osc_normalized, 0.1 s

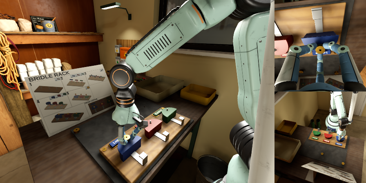R 280 232 89, 0 0 -100, 38 92 0, 22, tips 0 -18 146, 16 8 146, -17 10 146. Base. Camera -48 410 446, 75 -52 -41, -56 -83 0

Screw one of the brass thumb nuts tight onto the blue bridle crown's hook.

[0.001, 0.003, -0.001, -0.001, 0.000, -0.332, 0.90, 0.000, 0.000, 0.000, 0.000, 0.000, 0.000, 0.000, 0.000, 0.000, 0.000, 0.000, 0.000]
